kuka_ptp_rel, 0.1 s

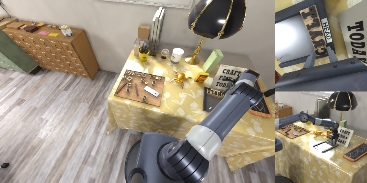R joints 35 83 20 0 77 -118, 621 -385 41, 0 0 -100, 99 -12 0, 41. Torso joints 498. Base. Camera 10 171 751, 54 15 -83, 26 -96 0

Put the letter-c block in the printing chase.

PTP_REL {A1 -0.04, A2 0.55, A3 -1.00, A4 0.00, A5 0.45, A6 0.04}
GRIP(34.9)
